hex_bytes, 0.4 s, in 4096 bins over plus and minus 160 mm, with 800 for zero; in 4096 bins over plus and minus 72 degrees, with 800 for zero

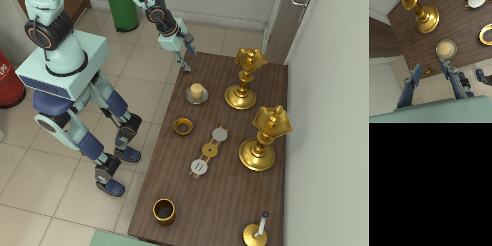R 13 760 786, 38 91 16, -34 30 -89, 56. Base. Camera 932, -1 84 54, 100 1 0

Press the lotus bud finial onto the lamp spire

5AB63BAC885187E4B6980800800800
